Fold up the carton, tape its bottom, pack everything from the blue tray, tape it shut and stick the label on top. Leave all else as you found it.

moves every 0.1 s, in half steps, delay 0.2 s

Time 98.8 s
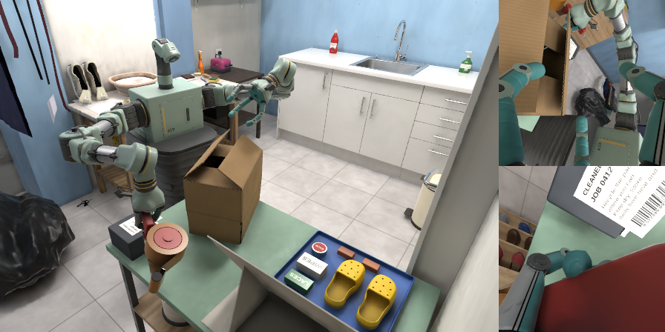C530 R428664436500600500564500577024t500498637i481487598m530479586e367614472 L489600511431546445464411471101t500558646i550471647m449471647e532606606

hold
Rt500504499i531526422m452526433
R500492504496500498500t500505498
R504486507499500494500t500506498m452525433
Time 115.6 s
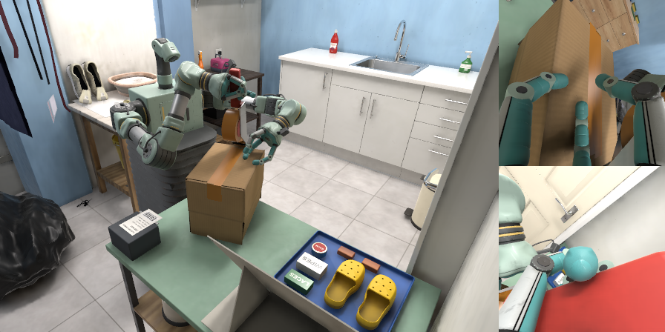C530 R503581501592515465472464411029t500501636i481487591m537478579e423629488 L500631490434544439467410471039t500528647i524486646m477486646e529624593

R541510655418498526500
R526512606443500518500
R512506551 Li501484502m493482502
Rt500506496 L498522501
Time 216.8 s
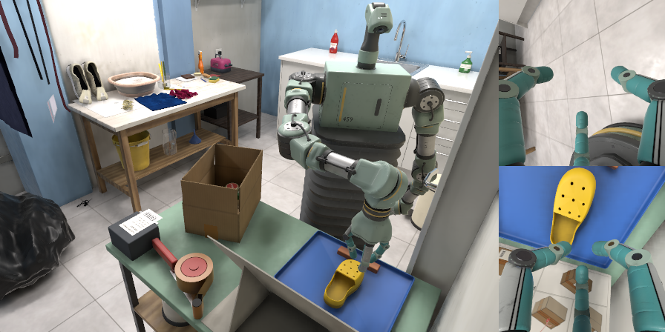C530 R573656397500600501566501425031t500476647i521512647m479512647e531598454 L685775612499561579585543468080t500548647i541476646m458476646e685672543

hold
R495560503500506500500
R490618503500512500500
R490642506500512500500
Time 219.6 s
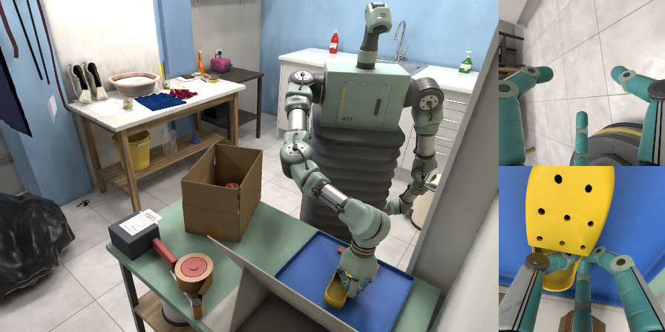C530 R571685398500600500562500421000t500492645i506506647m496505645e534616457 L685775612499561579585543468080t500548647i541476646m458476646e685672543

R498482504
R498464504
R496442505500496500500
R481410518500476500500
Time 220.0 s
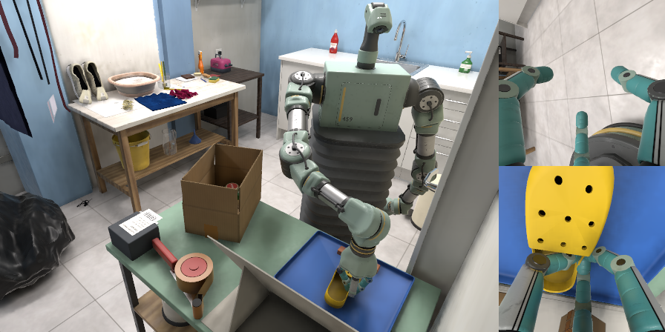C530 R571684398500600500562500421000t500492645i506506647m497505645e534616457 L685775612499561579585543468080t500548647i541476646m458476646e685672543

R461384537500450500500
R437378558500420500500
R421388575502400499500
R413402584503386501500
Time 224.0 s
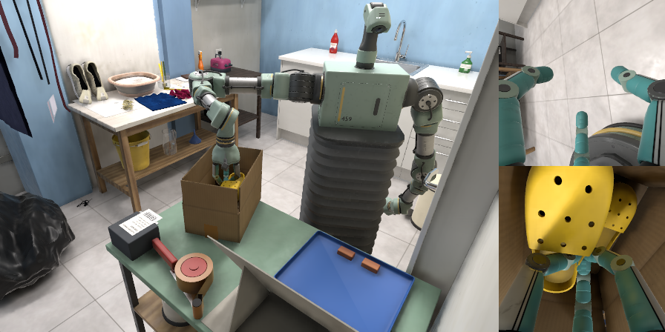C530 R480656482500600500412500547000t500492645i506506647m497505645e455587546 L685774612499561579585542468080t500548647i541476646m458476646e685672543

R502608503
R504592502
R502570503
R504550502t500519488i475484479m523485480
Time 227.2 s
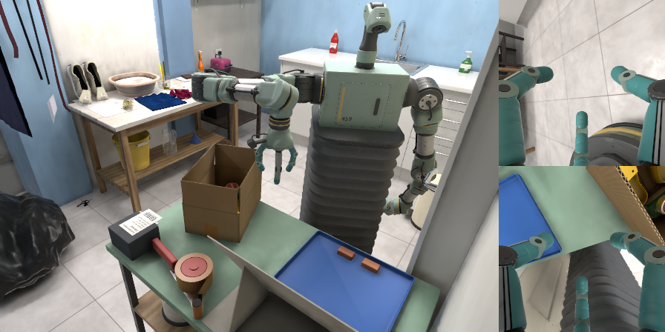C530 R523630460500600500507500600078t500453647i541523647m459524646e465576503 L685774612499561579585542468080t500548647i541476646m458476646e685672543

R647578427499558498500
R647580427499556498500
R647578427497556499500
R646578425498556501500
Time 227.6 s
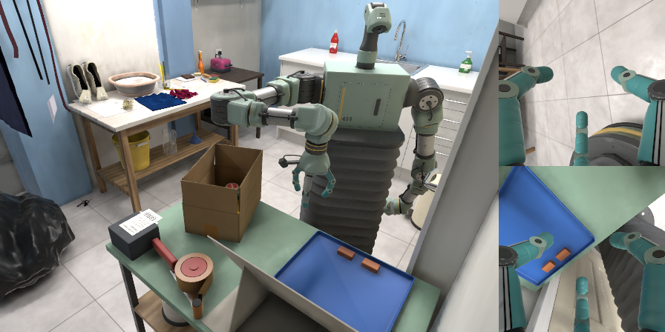C530 R548643447500600500542500591078t500453647i541523647m459524646e482584478 L685774612499561579585542468080t500548647i541476646m458476646e685672543

R629568435498548501500
R585546459500532500500
R538520482497516499500
hold
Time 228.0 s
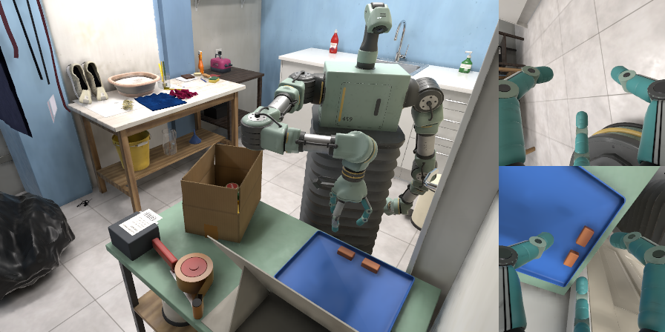C530 R572656435499600501567500575078t500453647i541523647m459524646e505595462 L685775612499561579585543468080t500548647i541476646m458476646e685672543

hold
hold
R499560498500490500500
R500620496500484500500
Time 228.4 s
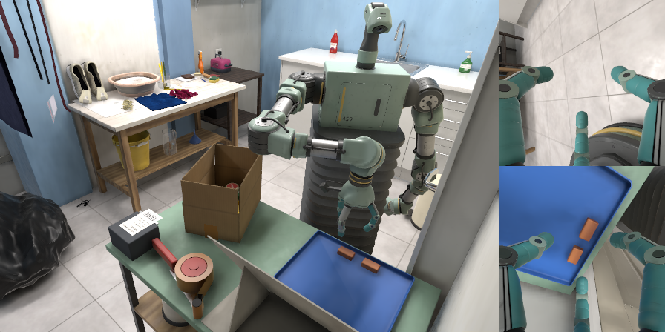C530 R575657434500600500570500571078t500453647i541523647m459524646e510598460 L685775612499561579585542468080t500548647i541476646m458476646e685672543

R501652497500484500500
R499634498
R498598501
R498570504t500501499i499500500m501499500
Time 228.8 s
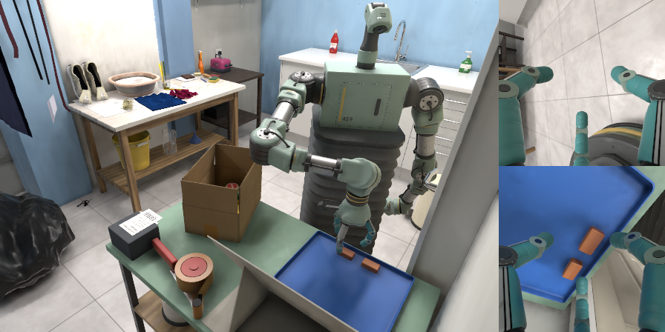C530 R575675433500600500565500576078t500453647i541523647m459524646e511607461 L685775612499561579585543468080t500548647i541476646m458476646e685672543

R499540503t500505499i494497499m506496499
R499518503t500503500i497498500m503498500
Rt500511500i491495500m509495500
Rt500512500i490494500m510494500
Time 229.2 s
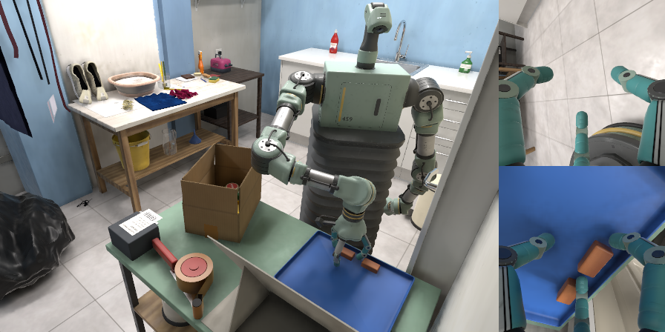C530 R575687433500600500564500577072t500455646i538522646m462522646e513616463 L685775612499561579585542468080t500548647i541476646m458476646e685672543

Rt500512500i490494500m510494500
Rt500502499i496498499m504498499
Rt500503498i492496497m508496497
Rt500507497i485493495m514493495
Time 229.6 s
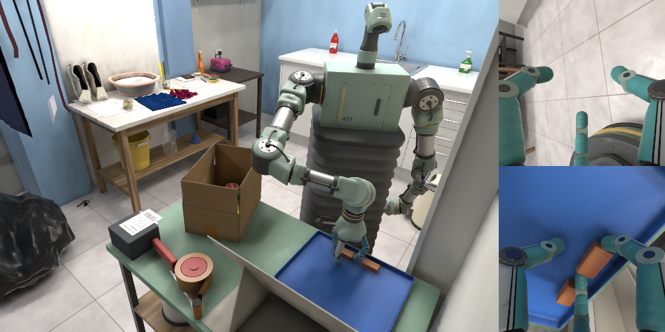C530 R575687433500600500564500577052t500468646i532517647m469516647e513616463 L685775612499561579585543468080t500548647i541476646m458476646e685672543

Rt500510497i484492495m516493495
Rt500507498
hold
hold
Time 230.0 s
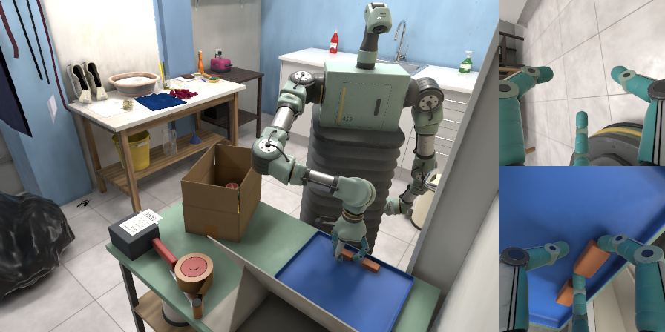C530 R575687433500600500564500577044t500475643i530512645m470512645e513616463 L685775612499561579585543468080t500548647i541476646m458476646e685672543

hold
hold
hold
hold
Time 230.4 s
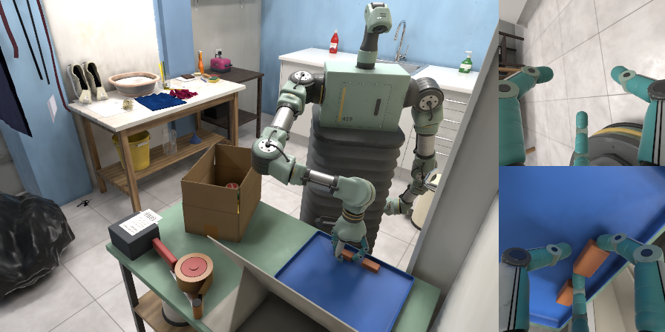C530 R575687433500600500564500577043t500477643i531511645m470512645e513616463 L685775612499561579585543468080t500548647i541476646m458476646e685672543

hold
hold
hold
hold
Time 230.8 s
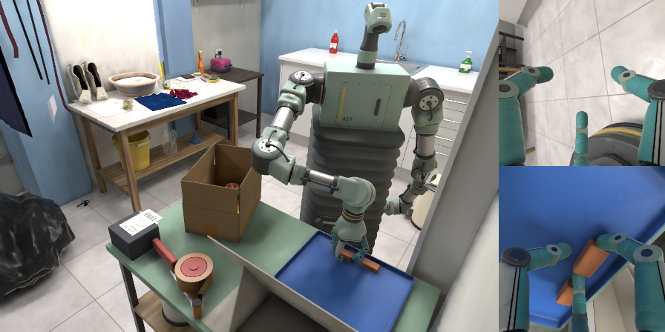C530 R575687433500600500564500577043t500477643i531511645m470512645e513616463 L685775612499561579585543468080t500548647i541476646m458476646e685672543

hold
hold
hold
hold
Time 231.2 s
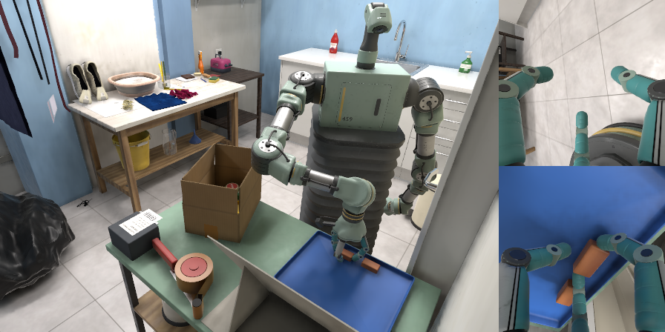C530 R575687433500600500564500577043t500477643i531511645m470512645e513616463 L685775612499561579585543468080t500548647i541476646m458476646e685672543

hold
hold
hold
hold
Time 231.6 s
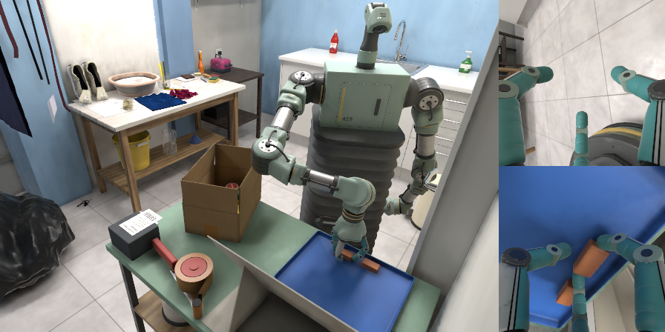C530 R575687433500600500564500577043t500477643i531511645m470512645e513616463 L685775612499561579585543468080t500548647i541476646m458476646e685672543

hold
hold
hold
hold
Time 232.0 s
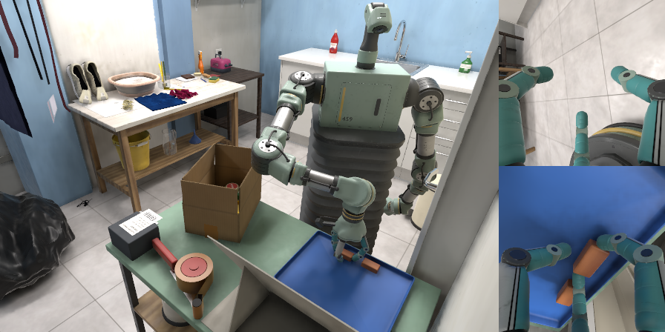C530 R575687433500600500564500577043t500477643i531511645m470512645e513616463 L685775612499561579585543468080t500548647i541476646m458476646e685672543

hold
hold
hold
hold
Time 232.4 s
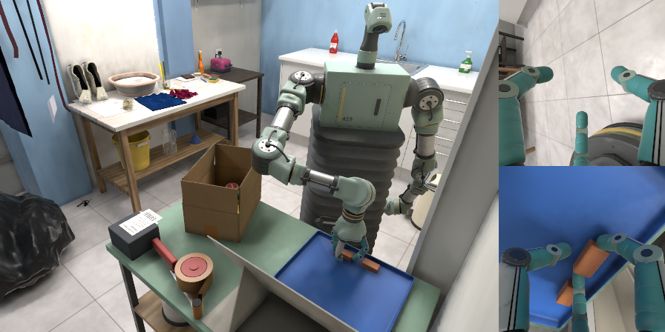C530 R575687433500600500564500577043t500477643i531511645m470512645e513616463 L685775612499561579585543468080t500548647i541476646m458476646e685672543

hold
hold
hold
hold
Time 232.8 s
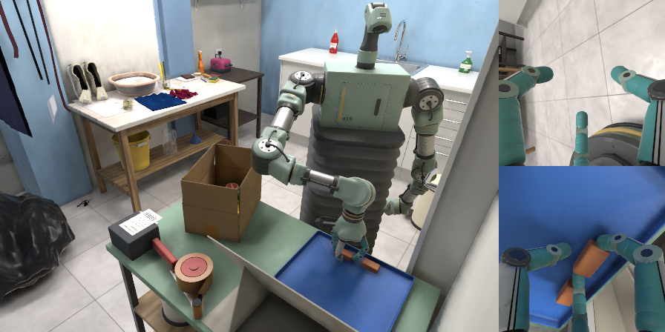C530 R575687433500600500564500577043t500477643i531511645m470512645e513616463 L685775612499561579585543468080t500548647i541476646m458476646e685672543

hold
hold
hold
hold
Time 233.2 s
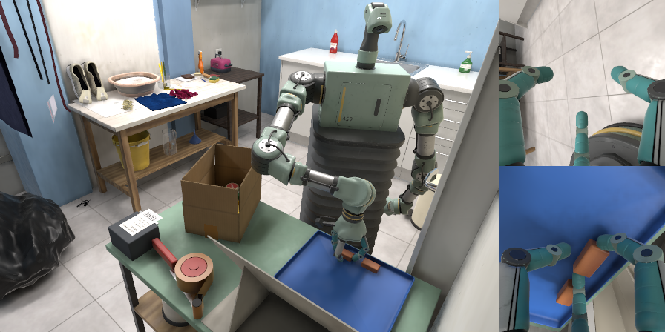C530 R575687433500600500564500577043t500477643i531511645m470512645e513616463 L685775612499561579585543468080t500548647i541476646m458476646e685672543

hold
hold
hold
hold
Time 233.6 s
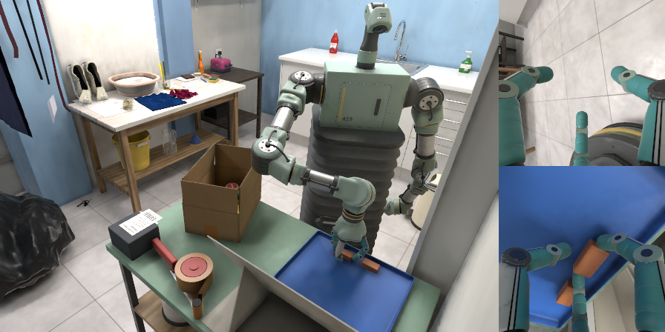C530 R575687433500600500564500577043t500477643i531511645m470512645e513616463 L685775612499561579585543468080t500548647i541476646m458476646e685672543

hold
hold
hold
R499496503
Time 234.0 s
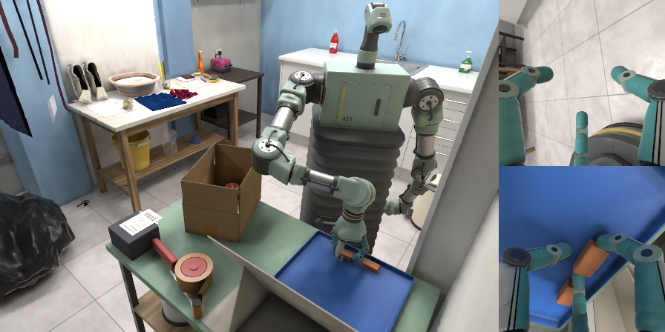C530 R575687433500600500564500577043t500477643i531511645m470512645e513616463 L685775612499561579585543468080t500548647i541476646m458476646e685672543

R499486503
R498466504
R486420508500498500500
R471376517500496500500
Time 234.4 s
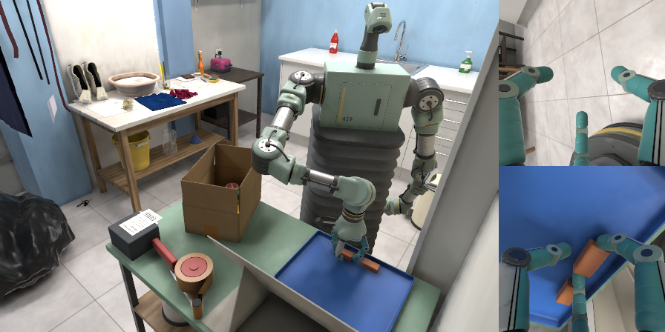C530 R575686433500600500564500577043t500477643i531511645m470512645e513616463 L685775612499561579585543468080t500548647i541476646m458476646e685672543

R440352536501490502500t500499500
R415354553501486502500
R393364566504482502500
R386370570504482502500
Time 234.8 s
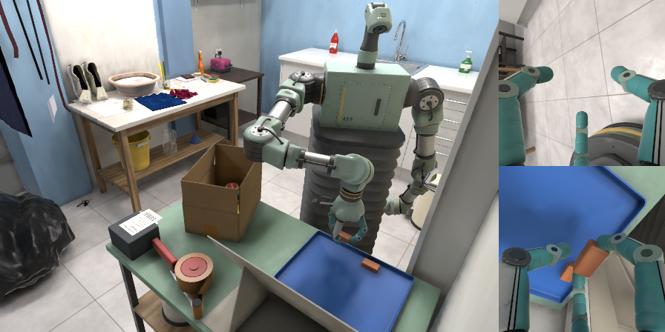C530 R569668436499600499562501579043t500476643i531511645m470512645e507606463 L685775612499561579585543468080t500548647i541476646m458476646e685672543

R382372572505482504500
R382372572503482505500
R382372572502482503500
R381376573504480502500
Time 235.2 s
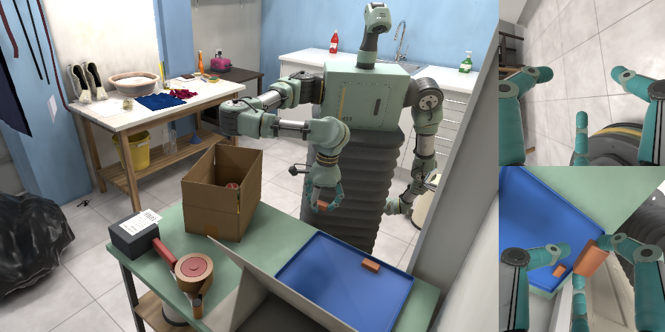C530 R550646447498600500553501585043t500476643i531511645m470512645e489589472 L685774612499561579585542468080t500548647i541476646m458476646e685672543

R373390580504480502500
R364408585504482502500
R353438590502484503500
R346466594502484503500
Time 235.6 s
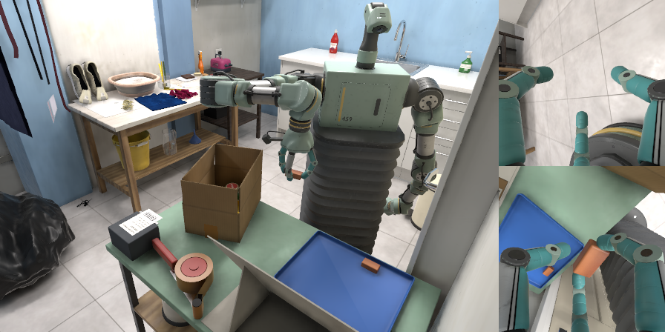C530 R530627459496600500544501590043t500476643i531511645m470512645e473575490 L685775612499561579585542468080t500548647i541476646m458476646e685672543

R343488596502484503500
R341498597504486502500
R341502597504486502500
R351502593503488505500
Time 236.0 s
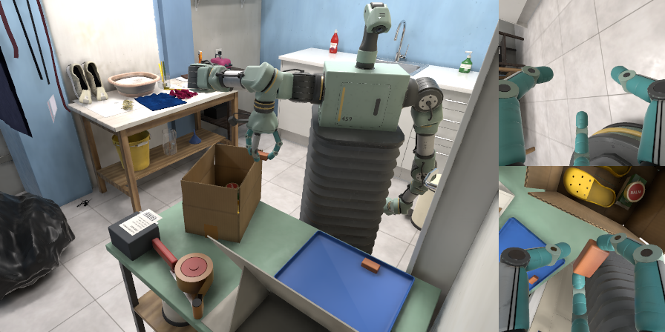C530 R504621474495600501535501594043t500476643i531511645m470512645e460573518 L685775612499561579585542468080t500548647i541476646m458476646e685672543

R395502567502490503500
R445502537
hold
hold
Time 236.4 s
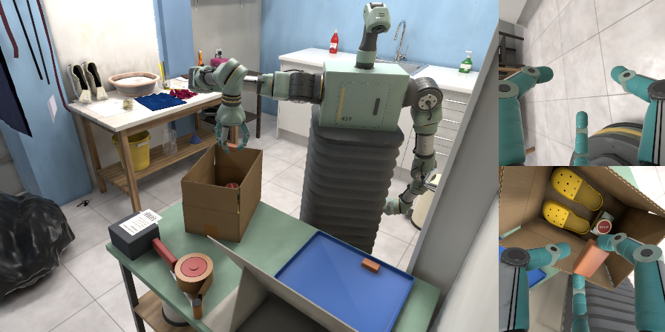C530 R482621487494600501529501596043t500476643i531511645m470512645e455582545 L685774612499561579585542468080t500548647i541476646m458476646e685672543

hold
hold
hold
hold
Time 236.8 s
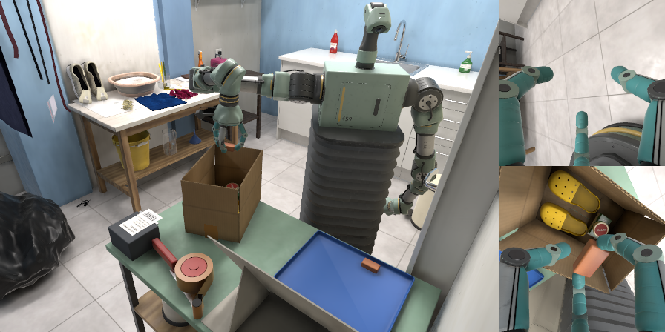C530 R481622488494600502528500596043t500476643i531511645m470512645e455583547 L685774612499561579585542468080t500548647i541476646m458476646e685672543

R503496501
hold
hold
hold
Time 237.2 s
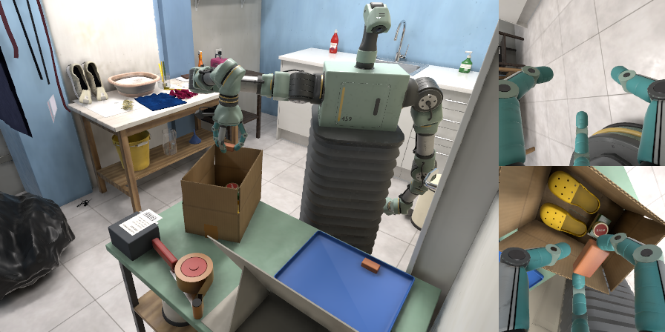C530 R481622488494600502529500596043t500476643i531511645m470512645e455583547 L685774612499561579585542468080t500548647i541476646m458476646e685672543

R500538504
R499582505
R495618508
R495628508
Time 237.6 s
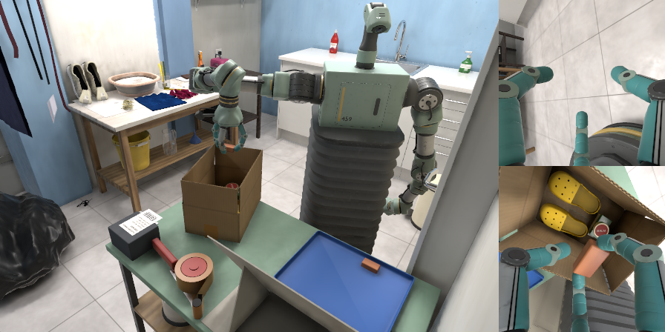C530 R481624488493600502528500596043t500476643i531511645m470512645e455583547 L685774612499561579585542468080t500548647i541476646m458476646e685672543

R495630508
R496630509
R498628508
R497626507
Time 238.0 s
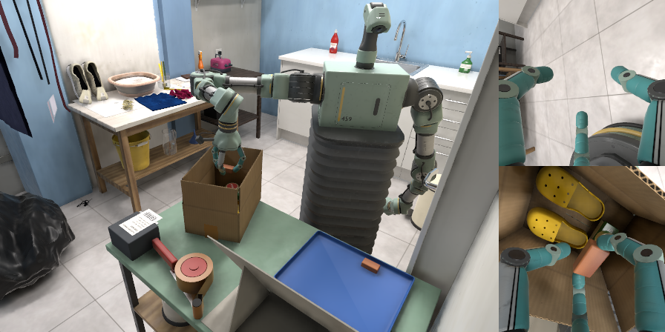C530 R479646488494600502529500596043t500476643i531511645m470512645e455588551 L685774612499561579585542468080t500548647i541476646m458476646e685672543

R499618505
R500608504
R502586503
R501564502i486496496m514496496
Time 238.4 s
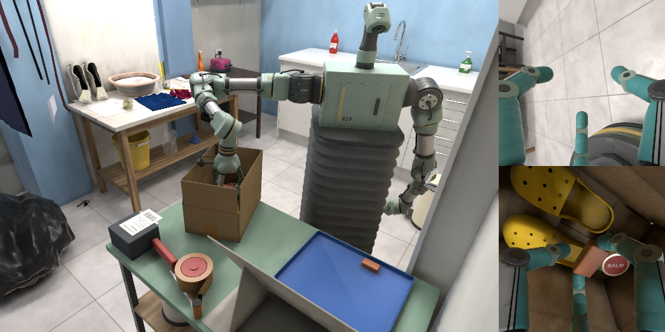C530 R479667489494600502529500596043t500476643i531511645m470512645e455590550 L685774612499561579585542468080t500548647i541476646m458476646e685672543

R501536502t500496502i491499498m509499498
Rt500488503i500504500m500504500
Rt500484503i506508501m493508501
Rt500487502i507508501m493508501
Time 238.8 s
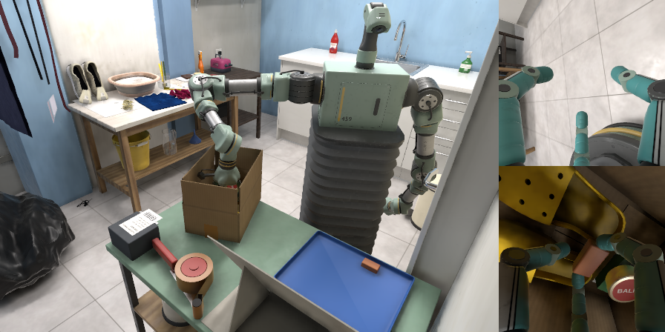C530 R478678489494600502529500596045t500474644i531511645m470511645e455591546 L685774612499561579585542468080t500548647i541476646m458476646e685672543

Ri506508501m494508501
Ri502505500m498504500
Rm500502500
R503486501i499500500
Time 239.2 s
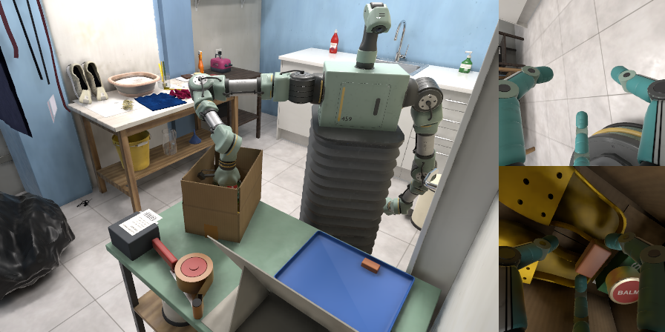C530 R478678490494600502529500596067t500459646i537520647m463520646e455591546 L685774612499561579585542468080t500548647i541476646m458476646e685672543

R503432501
R503370498
R505320497
R510302497
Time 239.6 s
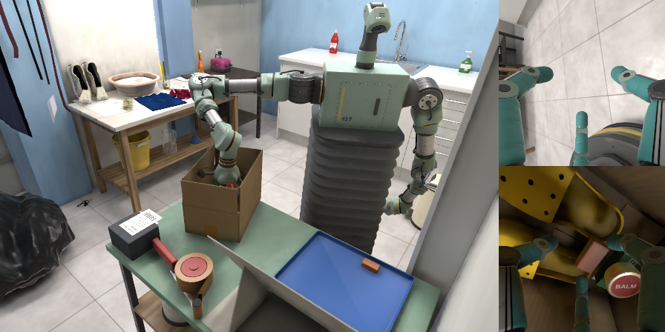C530 R478673489494600502529500596068t500458647i537521646m463521646e455591547 L685774612499561579585542468080t500548647i541476646m458476646e685672543

R520300490500502500500
R538312478502506499500t500495500i504502500m497502500
R580356450501516497500t500494500i505503500m496502500e501444400
R621406426501524497500e506428354 Le500500500
